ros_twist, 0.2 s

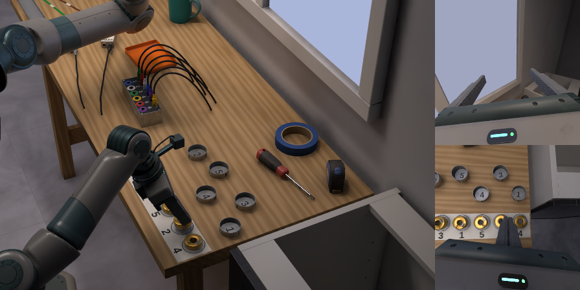R 623 138 866, 28 30 -91, 72 -69 0, 2. L 497 532 1260, 98 19 -7, 20 -97 11, 128. Camera 1247 -840 2016, -37 68 -63, 88 48 0

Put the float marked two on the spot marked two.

right_twist: {linear: {x: 0.000, y: -0.002, z: -0.025}, angular: {x: -0.01, y: 0.01, z: 0.00}}
right_gripper: {position: 0.000}
left_twist: {linear: {x: 0.000, y: 0.000, z: 0.000}, angular: {x: 0.00, y: 0.00, z: 0.00}}
left_gripper: {position: 0.128}
